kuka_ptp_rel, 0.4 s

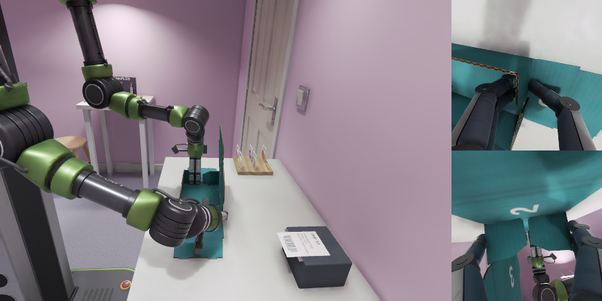R joints 14 -1 73 -111 56 -24, 475 -114 854, -4 84 -54, -100 0 7, 126, tips 0 -72 145, 12 72 147, -12 75 145. L joints -19 3 85 -23 -95 -71, 455 99 840, 0 -28 -96, -1 96 -28, 3, tips 0 10 143, 12 -10 146, -12 -10 146. Torso joints 757. Base. Camera 455 -700 1304, 12 91 -39, 99 -10 7

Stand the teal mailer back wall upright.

R: PTP_REL {A1 -0.07, A2 0.06, A3 -0.05, A4 -0.05, A5 -0.06, A6 0.08}
R: GRIP(114.7)
R: SET_thumb({thumb_x 0.0, thumb_y -13.6, thumb_z -1.5})
R: SET_index({index_x 0.0, index_y 9.1, index_z -0.5})
R: SET_middle({middle_x 0.0, middle_y 10.0, middle_z -1.4})
L: PTP_REL {A1 0.11, A2 0.10, A3 0.11, A4 0.01, A5 -0.17, A6 -0.19}
L: GRIP(24.6)
L: SET_thumb({thumb_x 0.0, thumb_y 9.6, thumb_z 2.2})
L: SET_index({index_x 0.0, index_y -2.1, index_z 1.1})
L: SET_middle({middle_x 0.0, middle_y -2.6, middle_z 0.0})
